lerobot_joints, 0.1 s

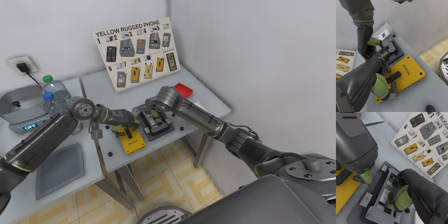R joints 34 27 -39 110 21 -88 38, 505 -135 20, 0 -1 -100, 100 9 0, 13, tips 18 27 107, 17 66 107, 6 44 74, -10 40 66, -21 39 60. L joints 57 23 -65 88 78 -66 -31, 469 -11 13, -1 0 -100, -10 99 0, 18, tips 17 -25 106, 17 -72 107, 7 -44 73, -10 -40 62, -22 -39 56. Torso joints 361. Base. Head -23 49. Camera 94 -31 536, 60 -26 -76, -39 -92 0
{"right_j1.pos": 34.1, "right_j2.pos": 27.3, "right_j3.pos": -38.8, "right_j4.pos": 110.3, "right_j5.pos": 21.1, "right_j6.pos": -88.0, "right_j7.pos": 38.4, "right_grip.pos": 13, "right_thumb_x.pos": 17.5, "right_thumb_y.pos": 27.3, "right_thumb_z.pos": 106.5, "right_index_x.pos": 17.4, "right_index_y.pos": 66.2, "right_index_z.pos": 107.4, "right_middle_x.pos": 6.4, "right_middle_y.pos": 43.8, "right_middle_z.pos": 73.9, "right_ring_x.pos": -9.6, "right_ring_y.pos": 40.3, "right_ring_z.pos": 65.6, "right_little_x.pos": -21.0, "right_little_y.pos": 38.9, "right_little_z.pos": 59.7, "left_j1.pos": 57.4, "left_j2.pos": 23.0, "left_j3.pos": -64.7, "left_j4.pos": 88.0, "left_j5.pos": 78.2, "left_j6.pos": -66.4, "left_j7.pos": -30.5, "left_grip.pos": 18, "left_thumb_x.pos": 17.0, "left_thumb_y.pos": -25.0, "left_thumb_z.pos": 106.4, "left_index_x.pos": 16.7, "left_index_y.pos": -71.5, "left_index_z.pos": 107.5, "left_middle_x.pos": 6.6, "left_middle_y.pos": -43.8, "left_middle_z.pos": 72.7, "left_ring_x.pos": -9.8, "left_ring_y.pos": -40.1, "left_ring_z.pos": 62.3, "left_little_x.pos": -21.6, "left_little_y.pos": -39.0, "left_little_z.pos": 56.0, "t1.pos": 360.8, "forward.pos": 0.0, "left.pos": 0.0, "turn_left.pos": 0.0, "pan.pos": -23.1, "tilt.pos": 48.9}

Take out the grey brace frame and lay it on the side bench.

{"right_j1.pos": 34.0, "right_j2.pos": 27.2, "right_j3.pos": -38.9, "right_j4.pos": 110.2, "right_j5.pos": 21.1, "right_j6.pos": -88.0, "right_j7.pos": 38.4, "right_grip.pos": 13, "right_thumb_x.pos": 17.5, "right_thumb_y.pos": 27.8, "right_thumb_z.pos": 106.5, "right_index_x.pos": 17.3, "right_index_y.pos": 66.0, "right_index_z.pos": 108.2, "right_middle_x.pos": 6.4, "right_middle_y.pos": 43.8, "right_middle_z.pos": 74.1, "right_ring_x.pos": -9.6, "right_ring_y.pos": 40.3, "right_ring_z.pos": 65.7, "right_little_x.pos": -21.6, "right_little_y.pos": 38.8, "right_little_z.pos": 59.6, "left_j1.pos": 58.1, "left_j2.pos": 23.1, "left_j3.pos": -64.4, "left_j4.pos": 88.7, "left_j5.pos": 78.5, "left_j6.pos": -67.2, "left_j7.pos": -29.7, "left_grip.pos": 16, "left_thumb_x.pos": 16.4, "left_thumb_y.pos": -25.4, "left_thumb_z.pos": 106.4, "left_index_x.pos": 16.7, "left_index_y.pos": -68.4, "left_index_z.pos": 107.5, "left_middle_x.pos": 6.6, "left_middle_y.pos": -43.9, "left_middle_z.pos": 73.5, "left_ring_x.pos": -9.8, "left_ring_y.pos": -40.1, "left_ring_z.pos": 64.3, "left_little_x.pos": -20.7, "left_little_y.pos": -39.1, "left_little_z.pos": 57.3, "t1.pos": 360.8, "forward.pos": -0.1, "left.pos": 0.0, "turn_left.pos": 0.0, "pan.pos": -23.1, "tilt.pos": 48.9}
